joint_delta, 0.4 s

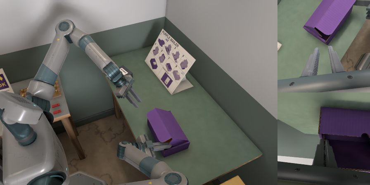R joints 98 23 -123 132 -163 100 128, 638 -109 99, 92 -7 -39, 10 99 5, 2. L joints 129 45 -124 127 87 -48 31, 579 152 196, 41 -31 -86, -75 -65 -13, 28. Torso joints 609. Base. Camera 275 -547 1118, 27 62 -74, 91 -41 -1

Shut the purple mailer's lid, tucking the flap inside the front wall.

R500499500500499502501498 L437385618273815277075527 B500500500
